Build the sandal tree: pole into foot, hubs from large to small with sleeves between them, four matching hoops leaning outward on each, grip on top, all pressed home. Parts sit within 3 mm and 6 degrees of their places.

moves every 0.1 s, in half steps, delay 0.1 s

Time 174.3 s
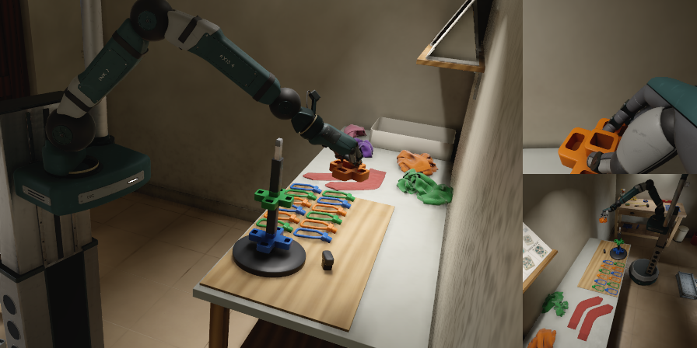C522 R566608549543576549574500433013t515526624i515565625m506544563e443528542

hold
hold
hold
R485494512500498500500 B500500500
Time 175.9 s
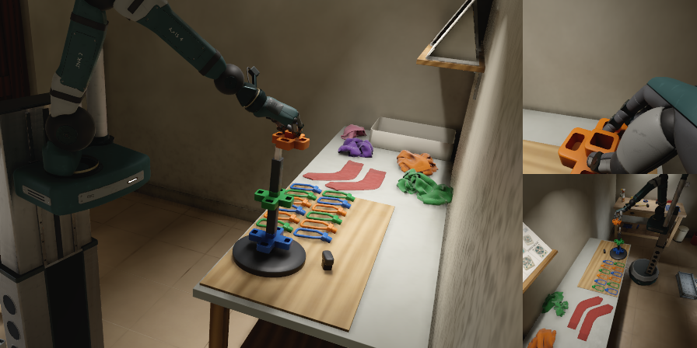C522 R527600578532577555587499451013t515526624i515565625m506544563e411514547

R495502507
hold
hold
R498498520500496500500
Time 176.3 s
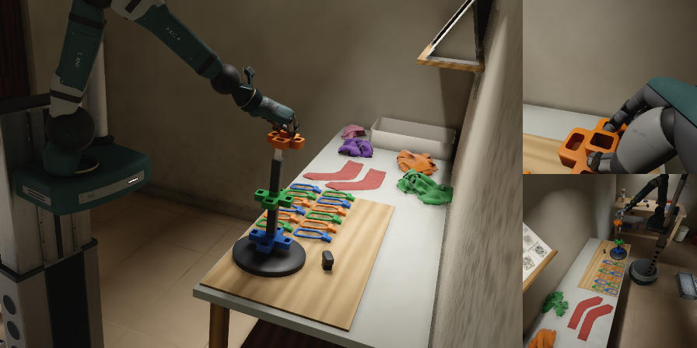C522 R526600579531577556588499452013t515526624i515565625m506544563e411513547

R496500539500492500500
R492502553500488498500
R489502562500486498500
R488500560500488498500
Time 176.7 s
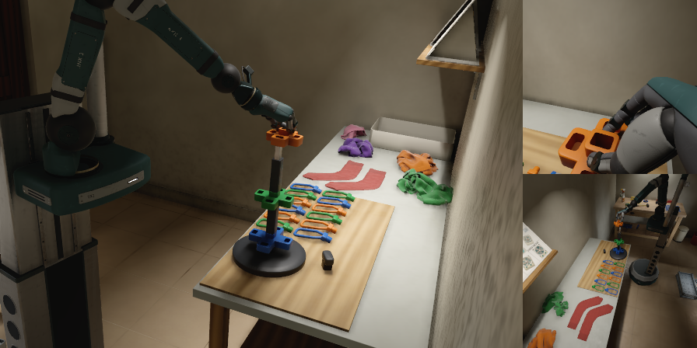C522 R525601588528577558591498458013t515526624i515565625m506544563e412514549

R488502554502488500500
R492508537
R496514517500496500500
R498516504
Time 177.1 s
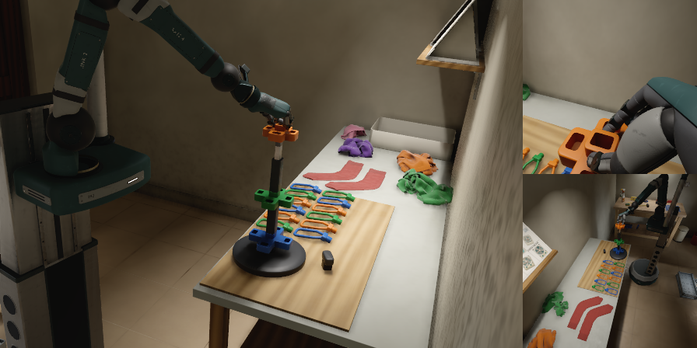C522 R523602598524577560593498464013t515526624i515565625m506544563e414514551

R498516500502500500500
R498510500
hold
hold
